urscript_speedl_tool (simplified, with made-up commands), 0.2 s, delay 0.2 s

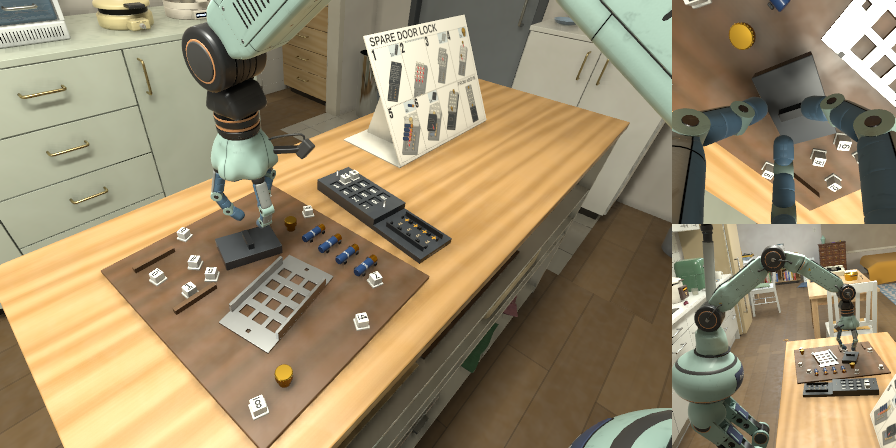R -119 384 498, 3 100 7, -41 7 -91, 32, tips 0 -24 146, 21 12 147, -21 12 147. Base. Camera 467, 3 63 78, 100 -4 0

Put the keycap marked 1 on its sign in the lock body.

speedl(in_tool([-0.129, 0.152, -0.019, 0.13, 0.08, -1.81]), a=5)
rq_move(197)
set_thumb([0.000, 0.000, 0.000])
set_index([0.000, 0.000, 0.000])
set_middle([0.000, 0.000, 0.000])
set_base([0.000, 0.000, 0.00])
